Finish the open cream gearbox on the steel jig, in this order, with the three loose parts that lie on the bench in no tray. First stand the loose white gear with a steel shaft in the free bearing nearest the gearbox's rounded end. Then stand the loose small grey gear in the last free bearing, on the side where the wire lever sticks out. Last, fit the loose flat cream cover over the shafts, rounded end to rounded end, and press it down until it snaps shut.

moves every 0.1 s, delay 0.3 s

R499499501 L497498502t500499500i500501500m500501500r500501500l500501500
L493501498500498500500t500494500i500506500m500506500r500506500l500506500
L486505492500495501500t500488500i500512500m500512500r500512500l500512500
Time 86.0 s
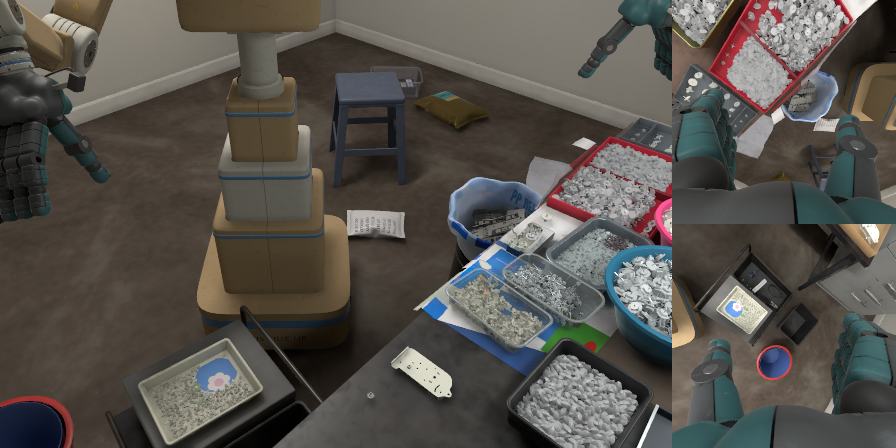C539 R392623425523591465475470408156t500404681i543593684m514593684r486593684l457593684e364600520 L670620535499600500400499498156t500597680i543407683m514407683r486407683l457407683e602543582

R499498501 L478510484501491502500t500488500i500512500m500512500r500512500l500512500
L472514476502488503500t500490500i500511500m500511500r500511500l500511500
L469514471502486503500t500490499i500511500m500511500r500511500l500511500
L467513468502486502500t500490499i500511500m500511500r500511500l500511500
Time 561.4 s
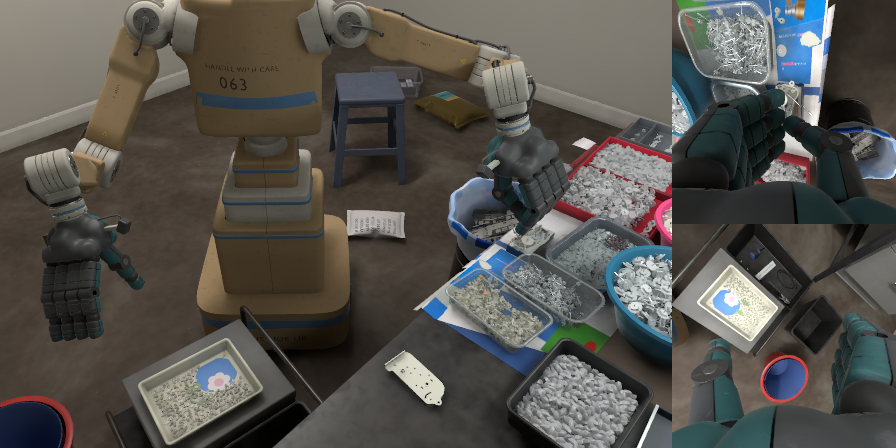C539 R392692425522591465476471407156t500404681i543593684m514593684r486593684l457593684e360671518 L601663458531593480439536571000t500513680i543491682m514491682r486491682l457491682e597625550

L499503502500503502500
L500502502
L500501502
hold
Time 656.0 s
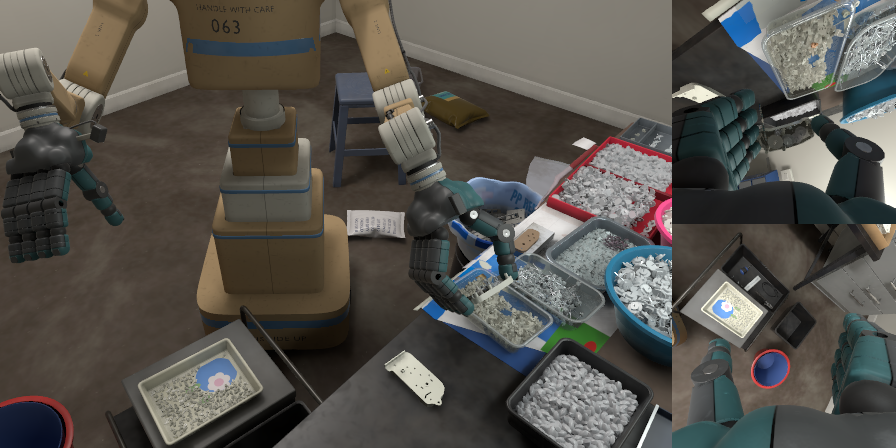C539 R392646426522587457475462411156t500404681i543593684m514593684r486593684l457593684e359635520 L561654399545571445588476541079t500555680i543449684m514449684r486449684l457449684e537632515

L487502486495500497500
L490501490496500498500
L493501494497501498500
R500498501
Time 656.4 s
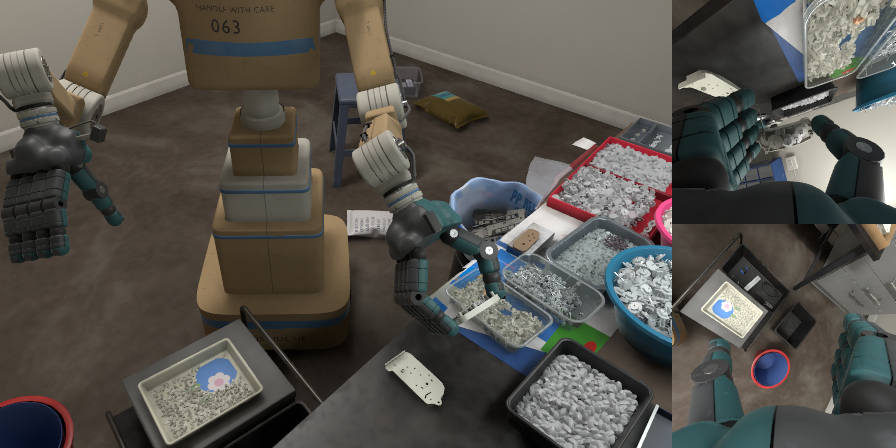C539 R392646426522587457475462411156t500404681i543593684m514593684r486593684l457593684e359635520 L554656390549562439586474543079t500555680i543449684m514449684r486449684l457449684e528632512

L500499501
hold
hold
hold
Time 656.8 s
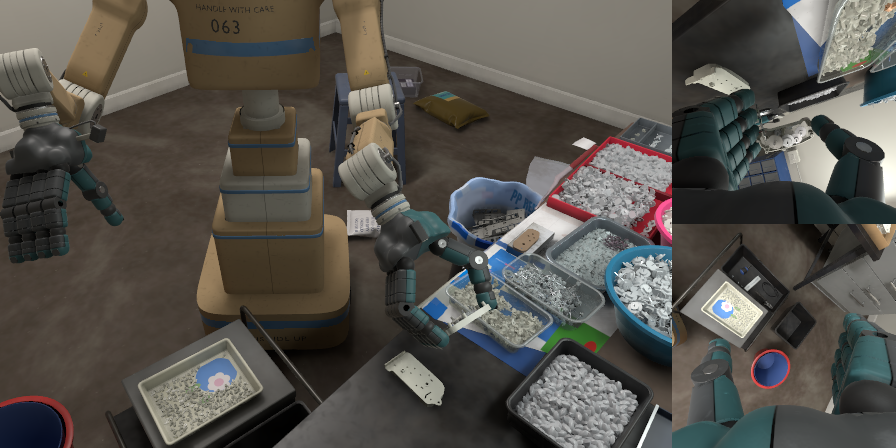C539 R391646426522587457475462411156t500404681i543593684m514593684r486593684l457593684e359635520 L551657387551558436586473544079t500555680i543449684m514449684r486449684l457449684e525632511

hold
L502498502
L503498502
hold
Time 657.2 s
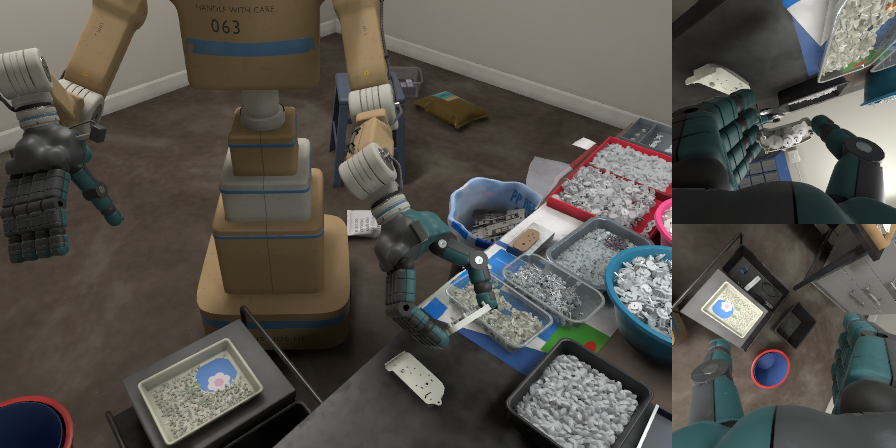C539 R391646426522587457475462411156t500404681i543593684m514593684r486593684l457593684e359635520 L551657387551558436586473544079t500555680i543449684m514449684r486449684l457449684e525632511

hold
hold
hold
hold
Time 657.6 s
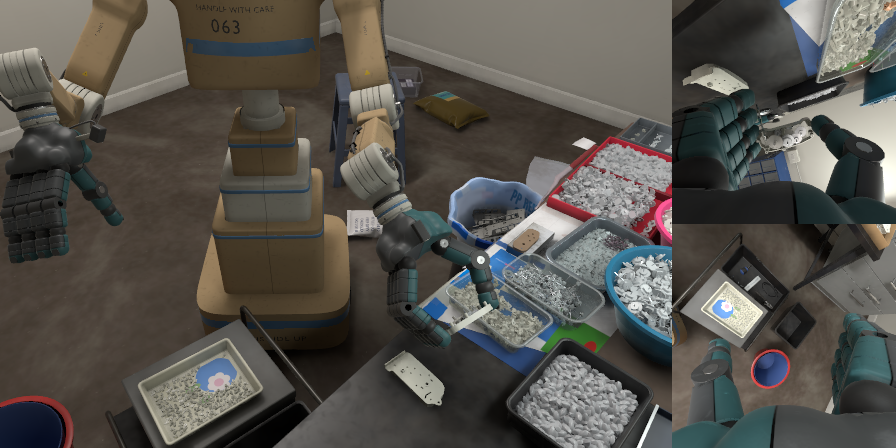C539 R391646426522587457475462411156t500404681i543593684m514593684r486593684l457593684e359635520 L551657387551558436586473544079t500555680i543449684m514449684r486449684l457449684e525632511

hold
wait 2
L500499501499500499500
L500499501498500499500
L500499502497500499500
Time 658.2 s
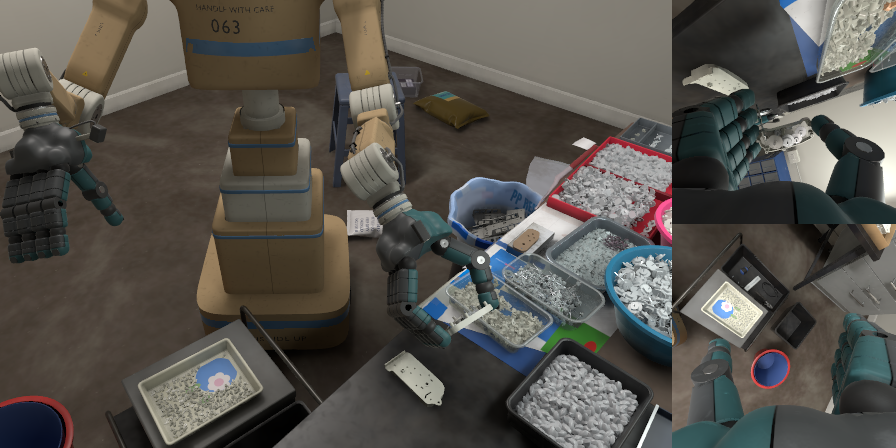C539 R392646426522587457475462411156t500404681i543593684m514593684r486593684l457593684e359635520 L551657387551558436586473544079t500555680i543449684m514449684r486449684l457449684e525632511

L500498502496500498500
L500499502496500497500
L500500501496500497500
L500500501495500497500
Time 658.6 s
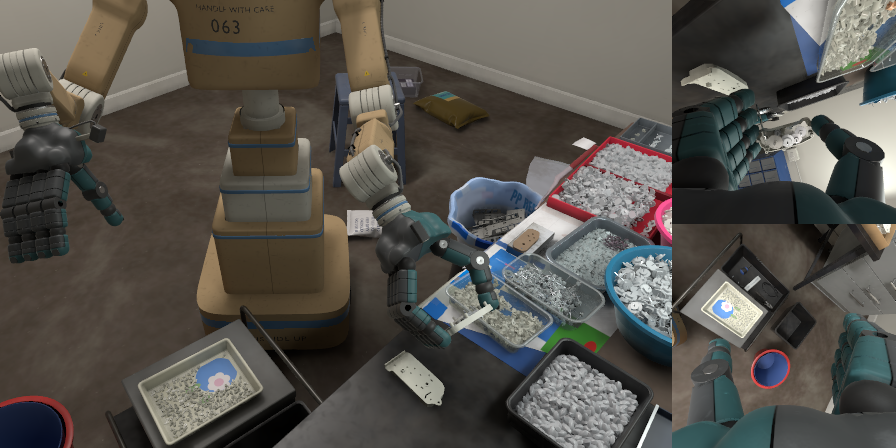C539 R392646426522587457475462411156t500404681i543593684m514593684r486593684l457593684e359635520 L551658387551556435585473545079t500555680i543449684m514449684r486449684l457449684e525633512

L500500502495500496500
L500499502494500496500
L500499502494500496500
L501500502495500496500
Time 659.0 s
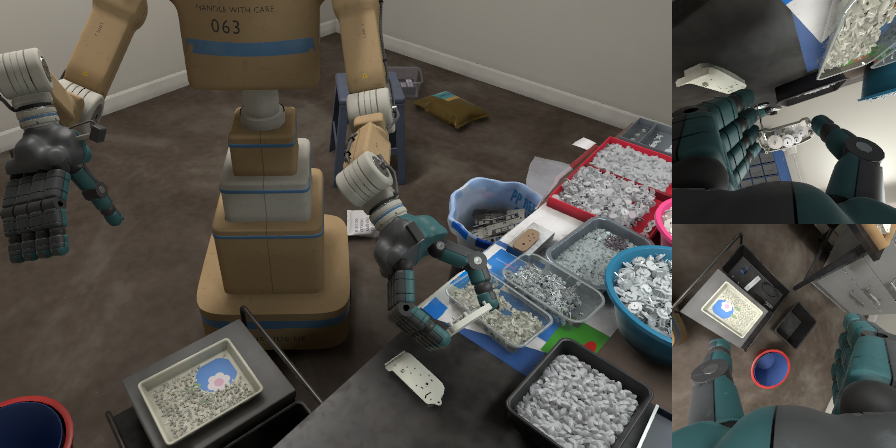C539 R391646426522587457475462411156t500404681i543593684m514593684r486593684l457593684e359635520 L551658386554549432584473546079t500555680i543449684m514449684r486449684l457449684e524636515

L500500501495500496500
L500500501495500496500
L500500502495500496500
L501500502494500496500
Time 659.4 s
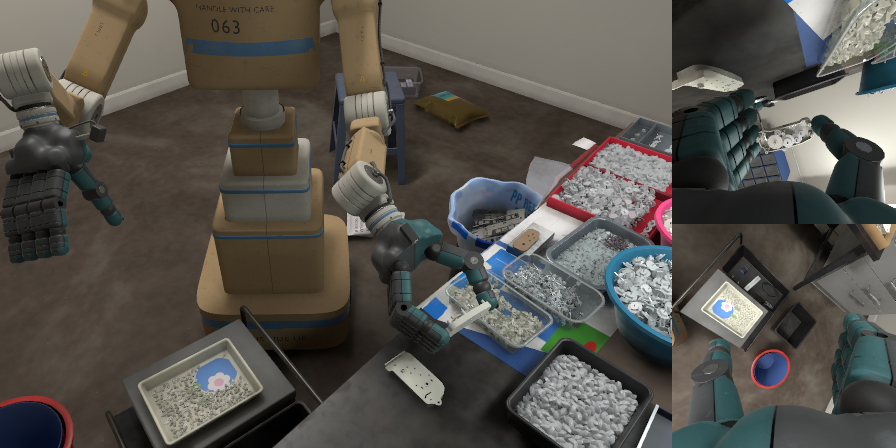C539 R391646426522587457475462411156t500404681i543593684m514593684r486593684l457593684e359635520 L552658387557540428582471549079t500555680i543449684m514449684r486449684l457449684e522639517

L500500502494501497500
L500500502495501497500
L500499502496500497500
L500499501496500497500
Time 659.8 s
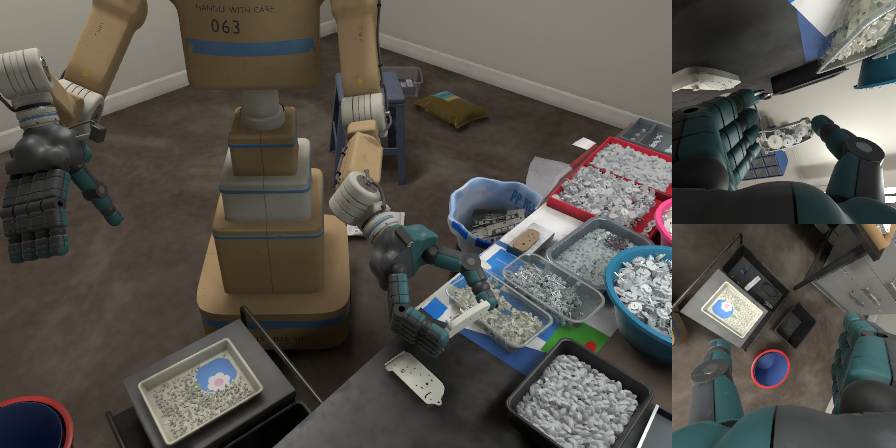C539 R391646426522587457475462411156t500404681i543593684m514593684r486593684l457593684e359635520 L552659386559531425581471551079t500555680i543449684m514449684r486449684l457449684e520641519

L500499501496500497500
hold
L501498502498500499500
L501497502
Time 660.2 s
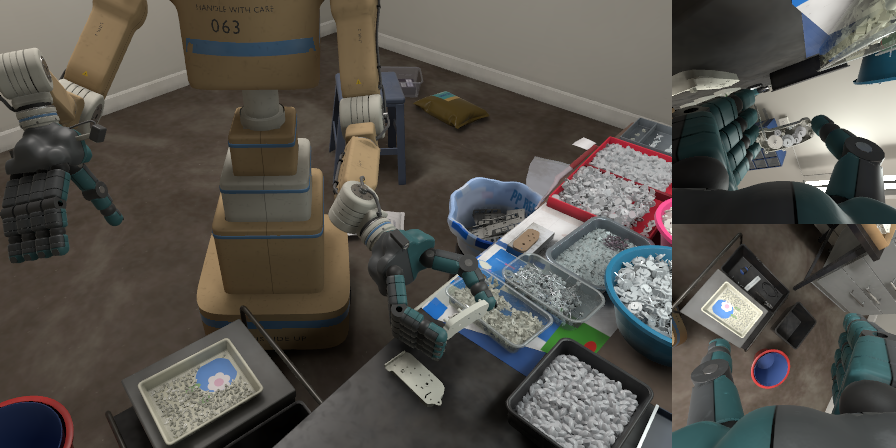C539 R391646426522587457475462411156t500404681i543593684m514593684r486593684l457593684e359635520 L551659386560523423580471553079t500555680i543449684m514449684r486449684l457449684e519642521

hold
hold
hold
hold
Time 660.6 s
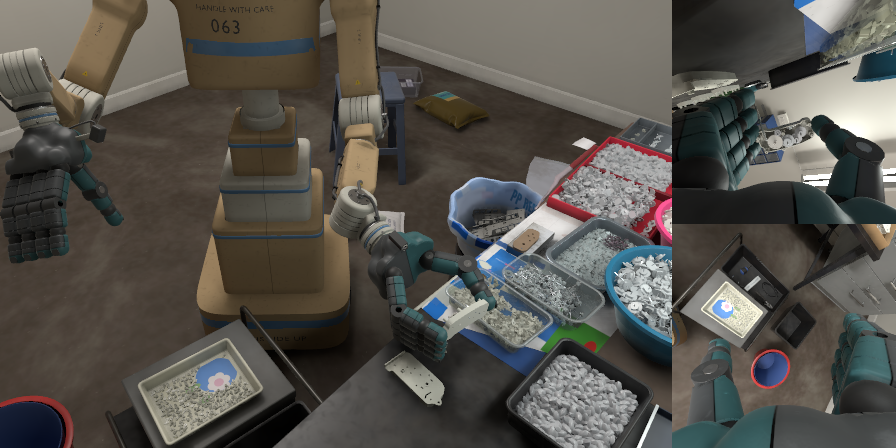C539 R392646426522587457475462411156t500404681i543593684m514593684r486593684l457593684e359635520 L552660386560520423579471554079t500555680i543449684m514449684r486449684l457449684e519642521

hold
L500497501
hold
hold
hold
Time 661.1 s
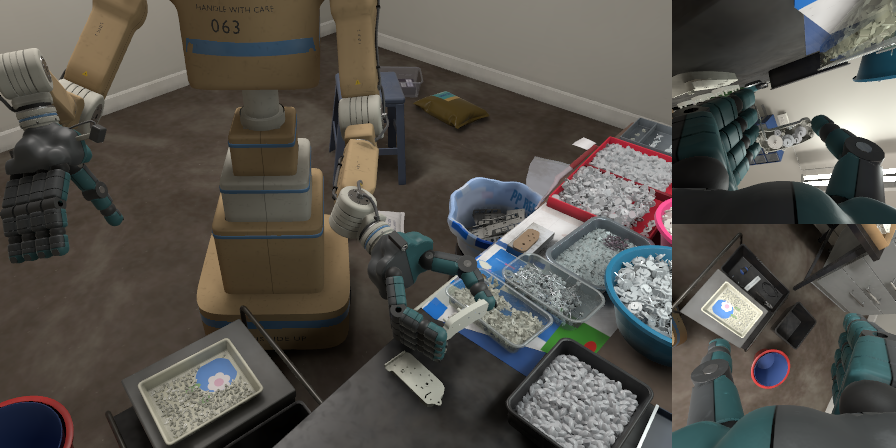C539 R391646426522587457475462411156t500404681i543593684m514593684r486593684l457593684e359635520 L551660386560520423579471554079t500555680i543449684m514449684r486449684l457449684e519642521

hold
hold
hold
hold
hold
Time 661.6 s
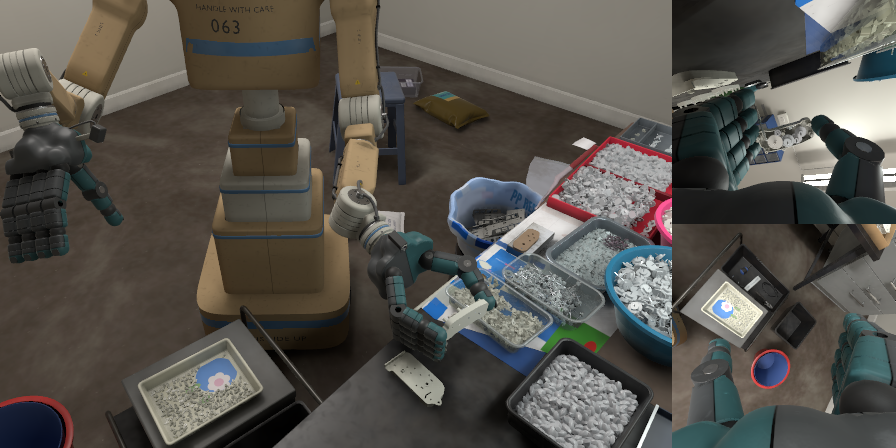C539 R391646426522587457475462411156t500404681i543593684m514593684r486593684l457593684e359635520 L551659386560520423579471554079t500555680i543449684m514449684r486449684l457449684e519642521

hold
L500498502499500499500
hold
L500499501498500499500
L501498501497500498500
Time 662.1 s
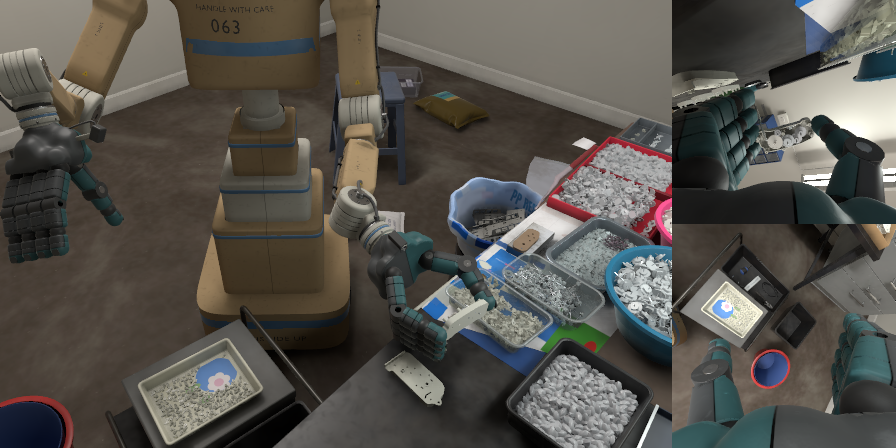C539 R391646426522587457475462411156t500404681i543593684m514593684r486593684l457593684e359635520 L551660386560520423579471554079t500555680i543449684m514449684r486449684l457449684e519642521

L501499501497500498500
L501499501497500498500
L500498501497500498500
L500498502497500498500
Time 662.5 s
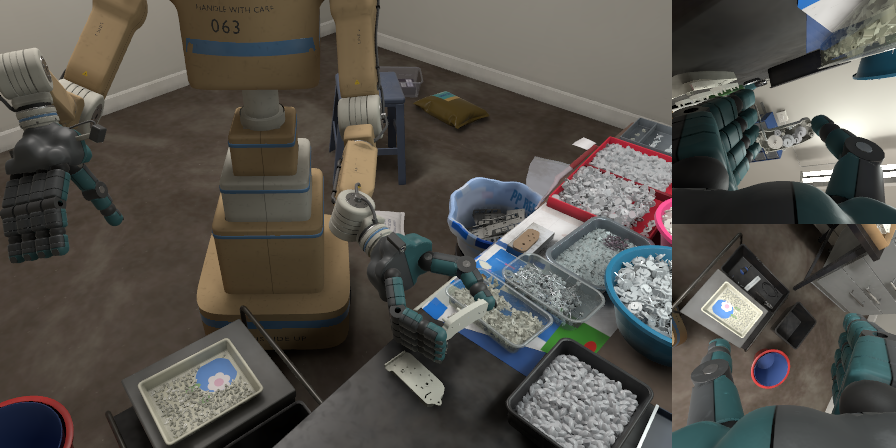C539 R391646426522587457475462411156t500404681i543593684m514593684r486593684l457593684e359635520 L551660386561516422578470555079t500555680i543449684m514449684r486449684l457449684e519642521

L500499502497500498500
L501499501498501498500
L501498501498501498500
L501498502498500499500
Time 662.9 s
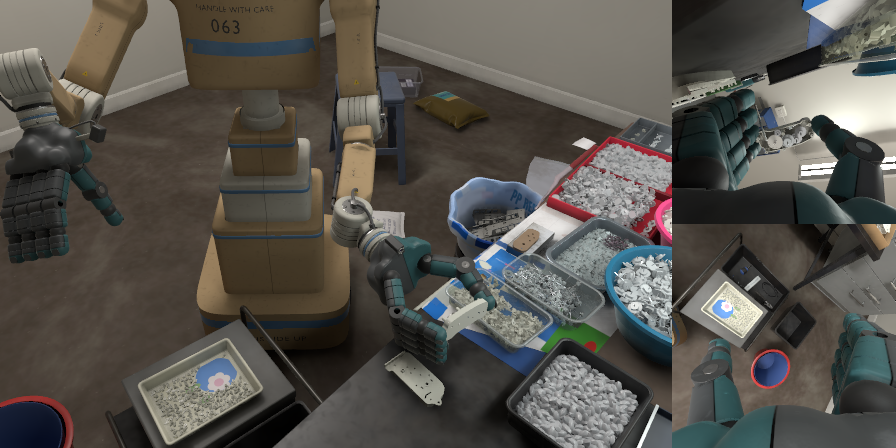C539 R391646426522587457475462411156t500404681i543593684m514593684r486593684l457593684e359635520 L552660386561510422577471556079t500555680i543449684m514449684r486449684l457449684e518642521

hold
hold
L501498502
hold
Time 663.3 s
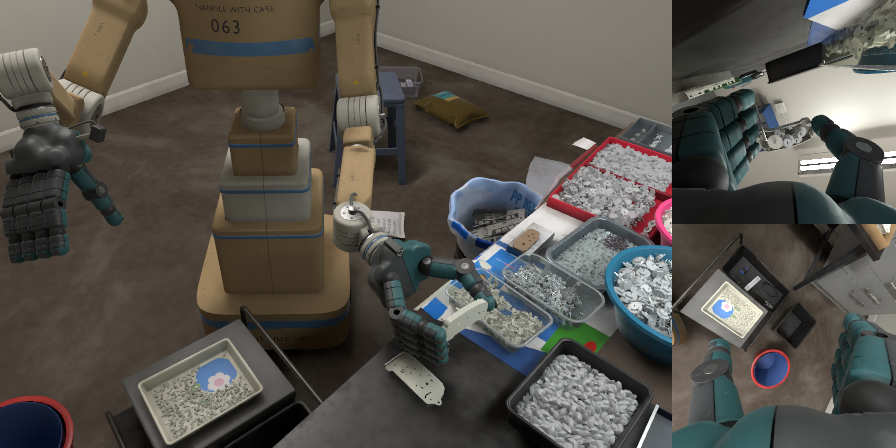C539 R392646426522587457475462411156t500404681i543593684m514593684r486593684l457593684e359635520 L552660386561506421577470557079t500555680i543449684m514449684r486449684l457449684e518642521

hold
hold
hold
hold
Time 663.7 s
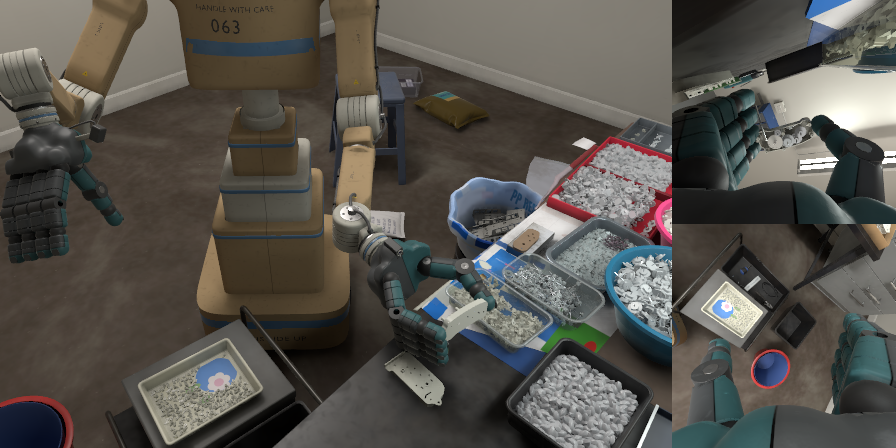C539 R391646426522587457475462411156t500404681i543593684m514593684r486593684l457593684e359635520 L552660386561506421577471557079t500555680i543449684m514449684r486449684l457449684e518642521

hold
hold
hold
L500497502499500500500
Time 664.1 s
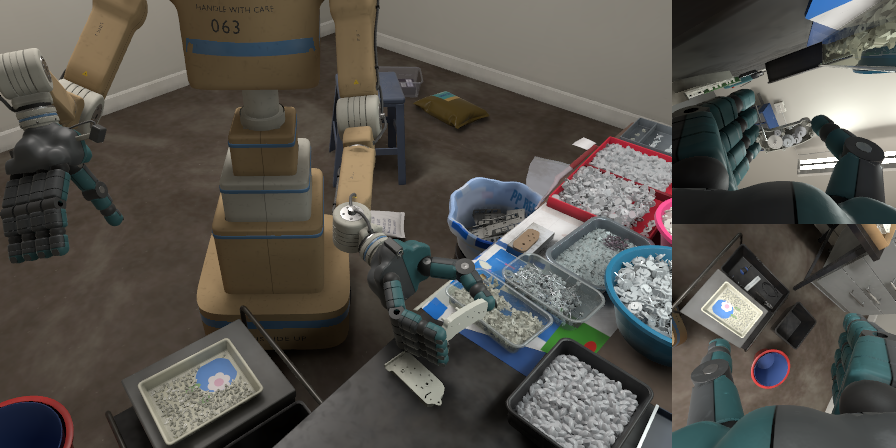C539 R391646426522587457475462411156t500404681i543593684m514593684r486593684l457593684e359635520 L552660386561506421577470557079t500555680i543449684m514449684r486449684l457449684e518642521

L500497502499500499500
L500497503499500499500
L500497503498500499500
L499497504498500499500
L499497504498500498500
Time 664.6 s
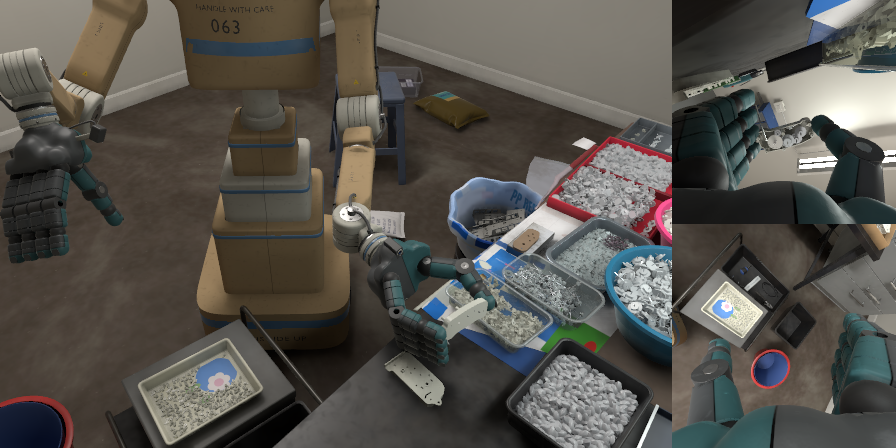C539 R391646426522587457475462411156t500404681i543593684m514593684r486593684l457593684e359635520 L552660386561505421577471557079t500555680i543449684m514449684r486449684l457449684e518642521

L499496504497500498500
L499496504497500498500
L499496504497500498500
L499496503497500498500
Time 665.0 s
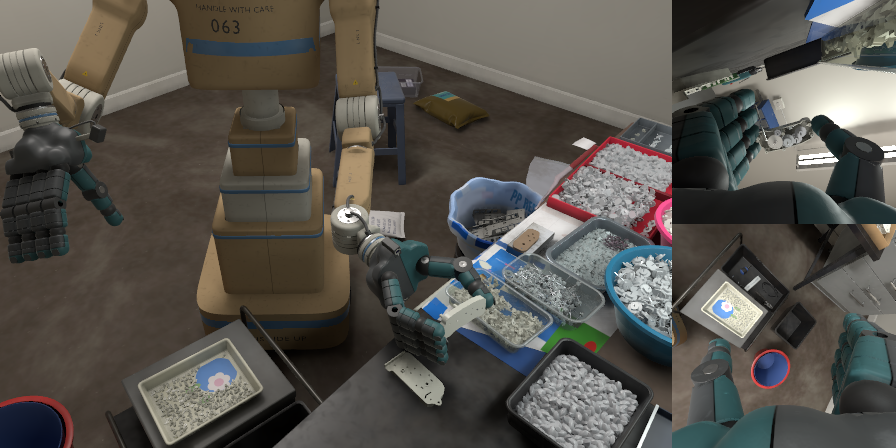C539 R391646426522587457475462411156t500404681i543593684m514593684r486593684l457593684e359635520 L551659387561502421576471558079t500555680i543449684m514449684r486449684l457449684e517643521

L500496503
L500496503498500499500
L500497503498500499500
L500498503
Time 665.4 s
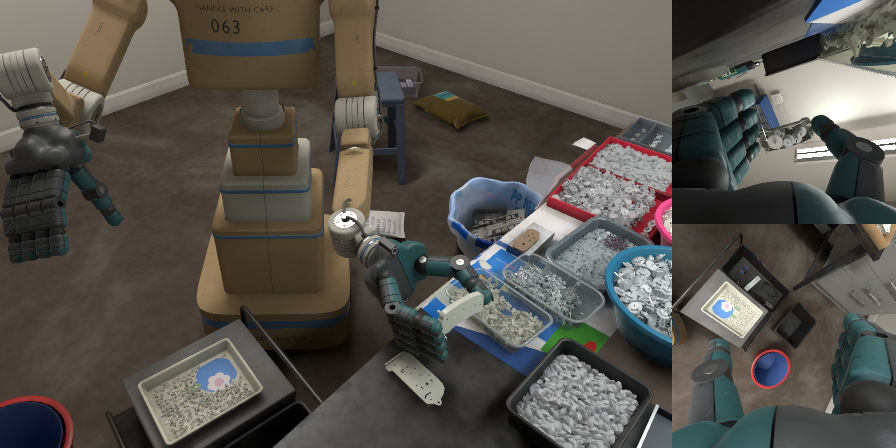C539 R391646426522587457475462411156t500404681i543593684m514593684r486593684l457593684e359635520 L551659388561496421575471559079t500555680i543449684m514449684r486449684l457449684e517643522

hold
hold
hold
hold
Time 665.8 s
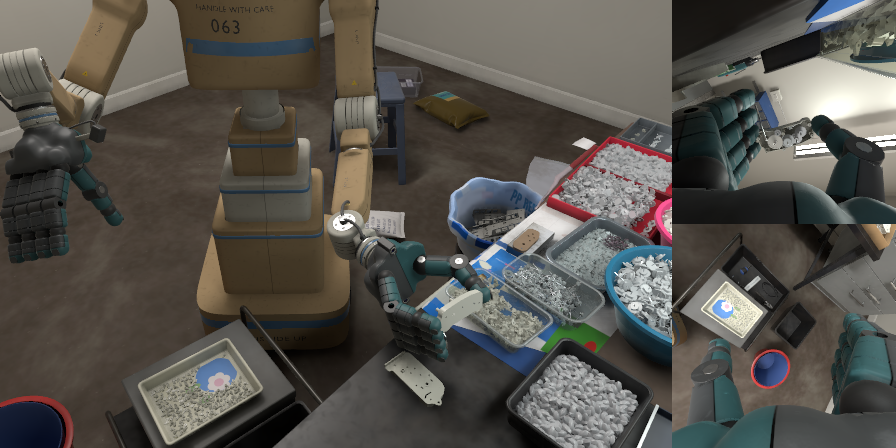C539 R391646426522587457475462411156t500404681i543593684m514593684r486593684l457593684e359635520 L550658388561494421575471560079t500555680i543449684m514449684r486449684l457449684e517643522

hold
hold
hold
hold
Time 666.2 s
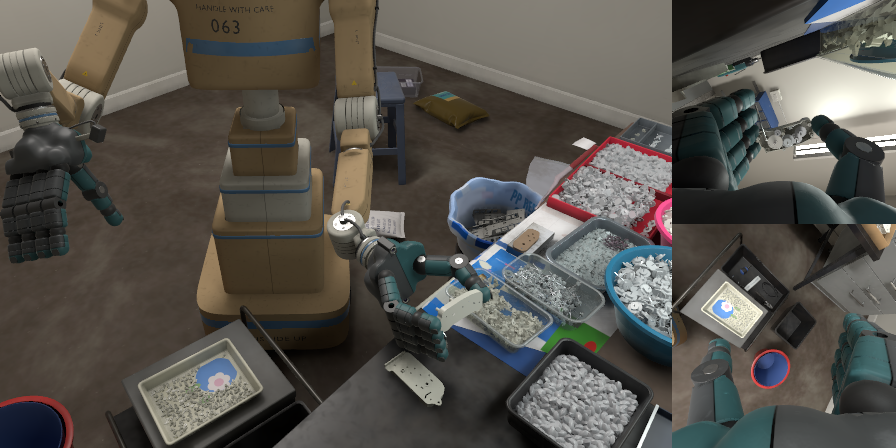C539 R391646426522587457475462411156t500404681i543593684m514593684r486593684l457593684e359635520 L551658388561494421575471560079t500555680i543449684m514449684r486449684l457449684e517643522

L500496502499500499500
L500494502
L500492502499500499500
L500491502498500499500
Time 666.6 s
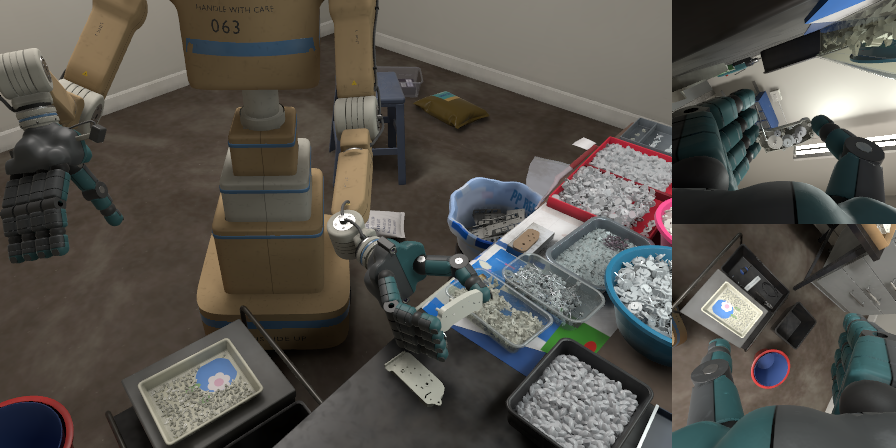C539 R391646426522587457475462411156t500404681i543593684m514593684r486593684l457593684e359635520 L550658388561494421575471560079t500555680i543449684m514449684r486449684l457449684e517643522

L500491502497500499500
L500491502497500498500
L500492502497500498500
L501493502498500498500
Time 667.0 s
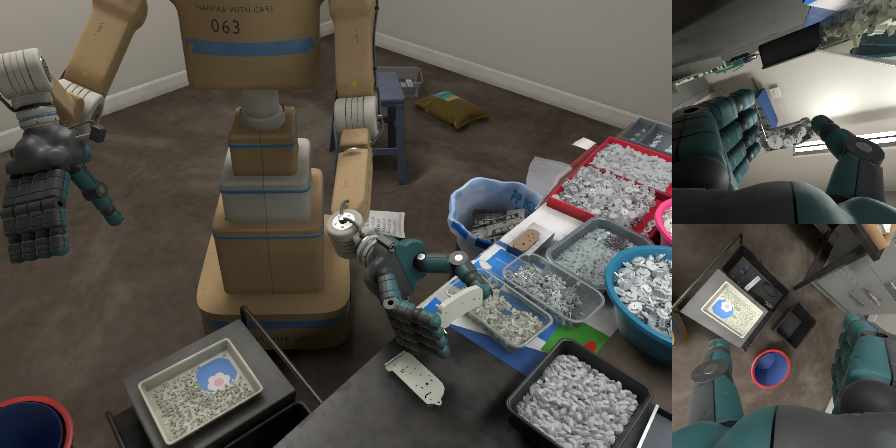C539 R391646426522587457475462411156t500404681i543593684m514593684r486593684l457593684e359635520 L550656388561491421574471561079t500555680i543449684m514449684r486449684l457449684e517643522

L501493501498500499500
hold
L501496502499500499500
hold
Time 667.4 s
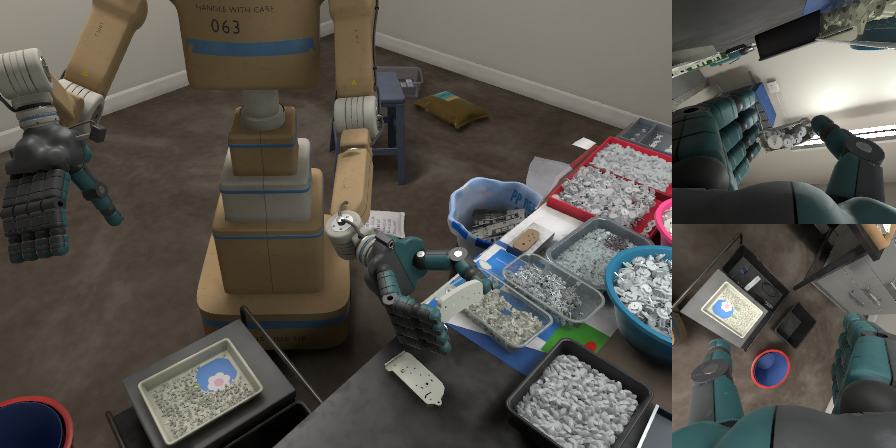C539 R391646426522587457475462411156t500404681i543593684m514593684r486593684l457593684e359635520 L550654388561487422573471562079t500555680i543449684m514449684r486449684l457449684e517643522

L501498502500500500500
L500498502
hold
hold
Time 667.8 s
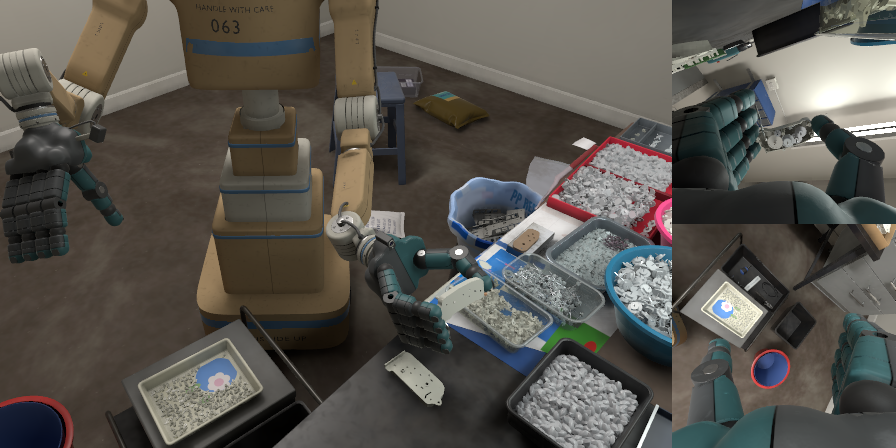C539 R391646426522587457475462411156t500404681i543593684m514593684r486593684l457593684e359635520 L550653388560485422573472562079t500555680i543449684m514449684r486449684l457449684e517642521

hold
hold
hold
hold
